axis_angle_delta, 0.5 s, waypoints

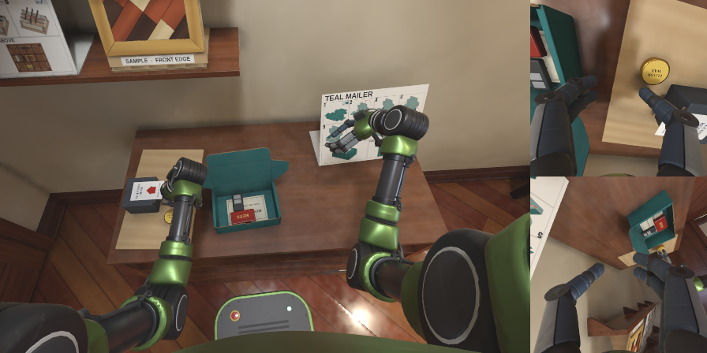R 574 -280 301, 19 60 -78, -88 45 13, 40, tips 0 -29 146, 12 28 147, -12 28 147. L 497 227 105, 4 -1 -100, 0 100 -1, 58, tips 0 38 145, 12 -37 147, -12 -36 147. Base. Camera 99 -8 956, 49 -6 -87, -11 -99 0

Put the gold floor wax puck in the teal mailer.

right position: 0.0 0.0 0.0; rotation: -0.90 0.43 -0.06 0.1; gripper: 4.0; thumb: 0.0 0.1 0.0; index: 0.0 0.0 0.0; middle: 0.0 0.0 0.0
left position: -0.7 7.0 -1.0; rotation: 0.21 0.68 0.70 3.5; gripper: 5.8; thumb: 0.0 0.0 0.0; index: 0.0 0.0 0.0; middle: 0.0 0.0 0.0
base: 0.0 0.0 0.0
